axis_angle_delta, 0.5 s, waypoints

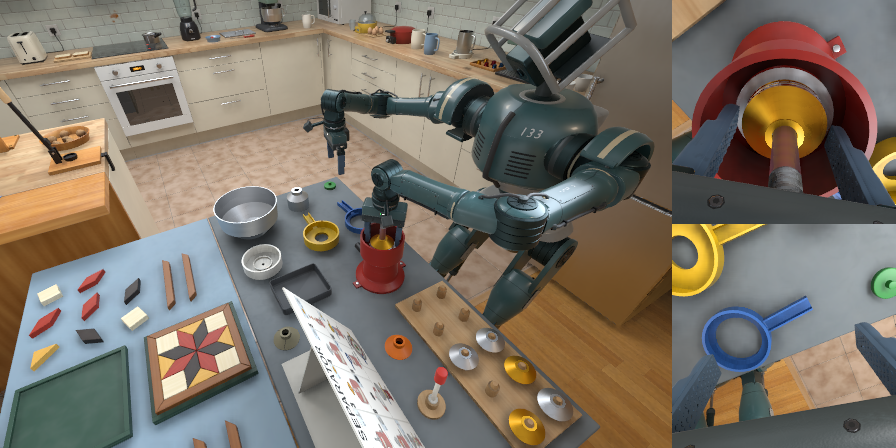R 400 -402 212, 1 0 -100, -20 -98 0, 110. L 441 -58 147, 0 -1 -100, 71 -71 1, 71. Base. Camera 863 500 779, -35 -69 -64, -88 48 -4

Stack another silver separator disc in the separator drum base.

right position: 0.0 0.0 0.0; rotation: 0.61 -0.13 -0.78 0.7
left position: -0.1 1.3 5.8; rotation: 0.32 -0.95 -0.02 0.8
base: -0.1 0.0 0.0
